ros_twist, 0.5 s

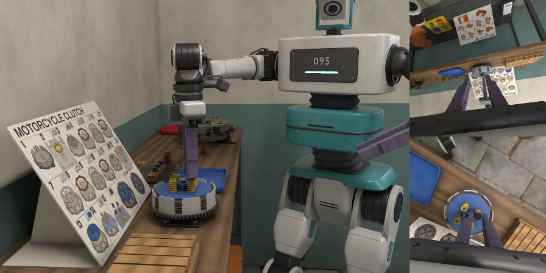R 592 -116 939, 0 0 -100, 60 80 0, 24. L 415 216 997, 33 -80 -50, 92 38 0, 40. Base. Camera 1229 463 1196, -75 -63 -20, -64 77 -2

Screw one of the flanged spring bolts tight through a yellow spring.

right_twist: {linear: {x: 0.000, y: -0.001, z: -0.002}, angular: {x: 0.00, y: 0.00, z: 0.69}}
right_gripper: {position: 0.000}
left_twist: {linear: {x: 0.000, y: 0.000, z: 0.000}, angular: {x: 0.00, y: 0.00, z: 0.00}}
left_gripper: {position: 0.040}
cmd_vel: {linear: {x: 0.000, y: 0.000}, angular: {z: 0.000}}
